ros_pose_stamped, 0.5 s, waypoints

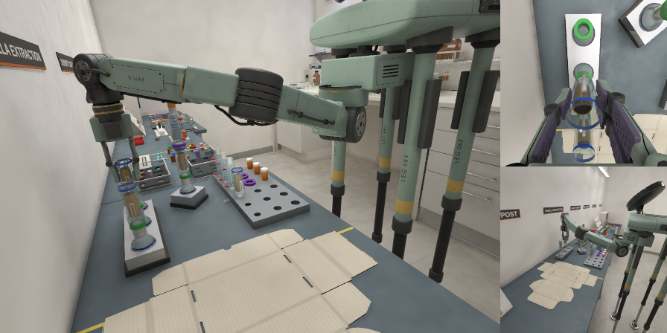R 822 -105 977, 0 0 -100, -100 -3 0, 35. Base. Camera 758 586 1200, -34 -87 -36, -91 40 -8
pose: {position: {x: 0.8218, y: -0.1048, z: 0.9771}, orientation: {x: 0.717, y: -0.698, z: -0.001, w: 0.001}}
gripper: {position: 0.0354}
base: {forward: 0.0000, left: 0.0000, turn_left: 0.000}

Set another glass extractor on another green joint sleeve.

pose: {position: {x: 0.8211, y: -0.1044, z: 0.9665}, orientation: {x: 0.717, y: -0.698, z: -0.001, w: 0.001}}
gripper: {position: 0.0315}
base: {forward: -0.0002, left: -0.0002, turn_left: 0.000}
